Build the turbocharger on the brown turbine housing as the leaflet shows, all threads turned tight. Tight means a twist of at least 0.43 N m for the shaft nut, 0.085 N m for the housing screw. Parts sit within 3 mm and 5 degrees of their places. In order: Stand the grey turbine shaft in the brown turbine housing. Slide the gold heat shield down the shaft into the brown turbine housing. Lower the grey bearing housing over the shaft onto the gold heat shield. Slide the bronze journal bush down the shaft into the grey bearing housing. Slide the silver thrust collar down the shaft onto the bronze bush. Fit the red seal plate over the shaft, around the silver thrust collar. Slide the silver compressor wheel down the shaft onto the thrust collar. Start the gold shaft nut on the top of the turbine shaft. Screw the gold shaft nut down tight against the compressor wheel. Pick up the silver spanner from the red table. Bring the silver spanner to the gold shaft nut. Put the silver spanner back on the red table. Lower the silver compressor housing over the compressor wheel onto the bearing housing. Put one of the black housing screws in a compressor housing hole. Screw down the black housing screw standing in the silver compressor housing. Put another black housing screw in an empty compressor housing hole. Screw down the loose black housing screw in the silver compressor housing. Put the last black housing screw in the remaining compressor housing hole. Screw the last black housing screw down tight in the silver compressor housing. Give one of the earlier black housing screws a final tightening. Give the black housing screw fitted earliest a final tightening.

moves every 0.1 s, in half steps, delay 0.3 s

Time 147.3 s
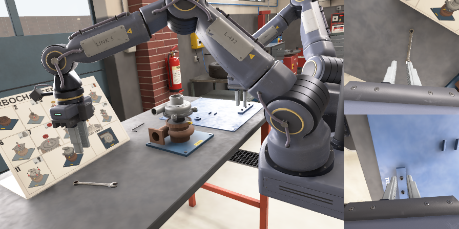C518 R575589527500600500421500561022e638484521 L437566396500600501521499598022e512487407

hold
R502510496
R502520494
R502524494
R503522497
R503516499
hold
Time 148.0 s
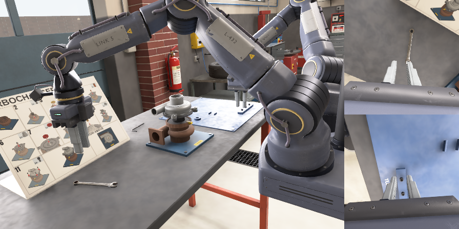C518 R575591527500600500421500561022e637486522 L437566396500600501521499598022e512487407

hold
R501500498500500500478
hold
hold
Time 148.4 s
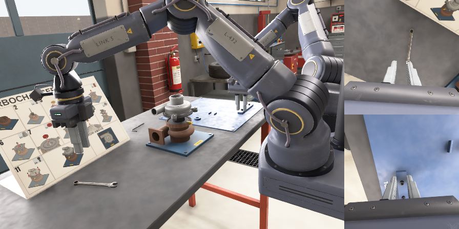C518 R575594527500600500421500561022e636487523 L437566396500600501521499598022e512487407

hold
hold
hold
hold
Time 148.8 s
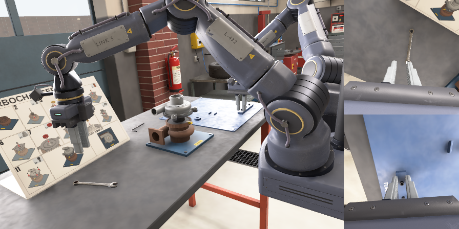C518 R575594527500600500421500561009e636487524 L437566396500600501521499598022e512487407

hold
R503468499
R499438497500502500500
R478418486500510500500
R451422473500522500500
R422434459500534500500
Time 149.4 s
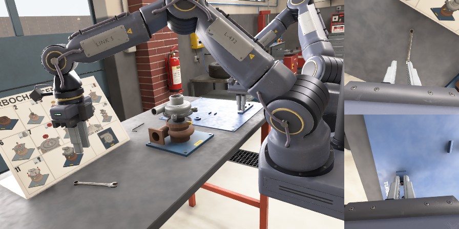C518 R575590527500600500421500561008e638484520 L437566396500600501521499598022e512487407

R410452451500542500500
R403462446500544500500
R399460445499546502500
R401460446499546502500
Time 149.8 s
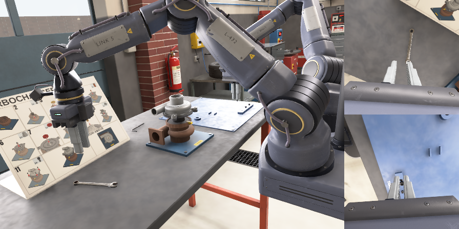C518 R563576521500600500433500574008e631481518 L437566396500600501521499598022e512487407

R403460446499546502500
R403462446500546500500
R403462446502546501500
R402462448502544501500
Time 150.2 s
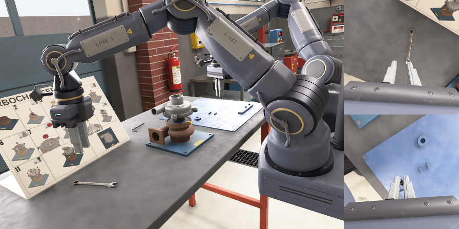C518 R543568510500600500460500591008e614483518 L437566396500600501521499598022e512487407

R402460448499544502500
R402460448499546502500
R403460446500546500500
R403462446502546501500
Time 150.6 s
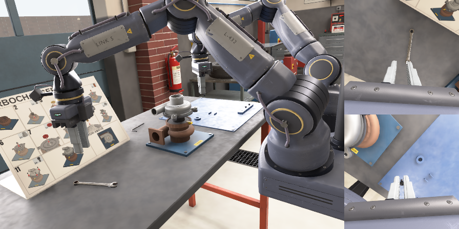C518 R523561499501600500490500600008e596486513 L437566396500600501521499598022e512487407

R407466448502544501500
R423492457501536503500
R445524471499526502500
R470548488499514502500
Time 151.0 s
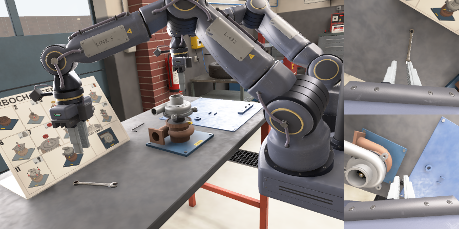C518 R502553488501600500523500597008e577491501 L437566396500600501521499598022e512487407

R491552496
R502532501
R504512500
hold
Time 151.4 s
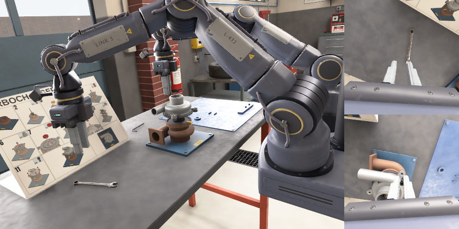C518 R492558483500600500538500593008e569497497 L437566396500600501521499598022e512487407

hold
hold
hold
R504498502
R506498502
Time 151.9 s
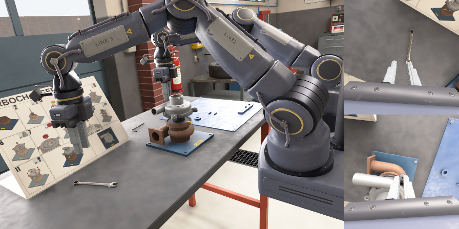C518 R492561483500600500538500593008e569497497 L437566396500600501521499598022e512487407

hold
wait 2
R503508499
R503518499
R504524500
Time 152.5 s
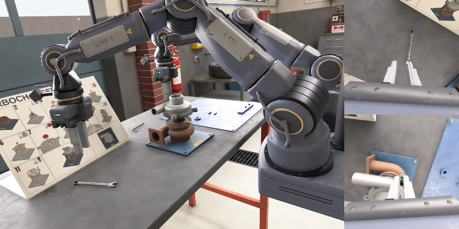C518 R492561483500600500538500593008e570497498 L437566396500600501521499598022e512487407

R504520502
hold
hold
R503500499
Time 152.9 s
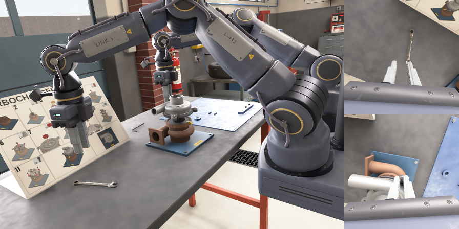C518 R492565483500600500538500593008e569498498 L437566396500600501521499598022e512487407

hold
R503500499500502500504
R504500500500506500500
R504500500500516500500
R506500502500552500500
R509500504500592500500
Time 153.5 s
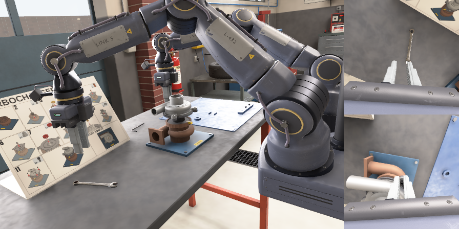C518 R492566483500600500539500592008e569498498 L437566396500600501521499598022e512487407

R509500504500612500500
R510500502500616500500
R511500500500616500500
R511500500498612499510e503496497
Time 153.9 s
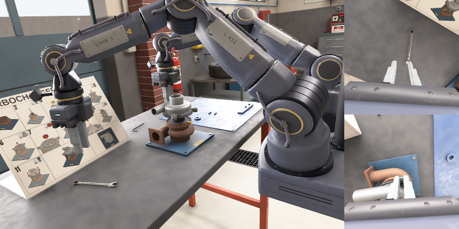C518 R493566484500600500581500558009e570496497 L437566396500600501521499598022e512487407

R507500499498568499505e500504504
R503502499500514500500
R499502497500452500500
R496500498500408500500
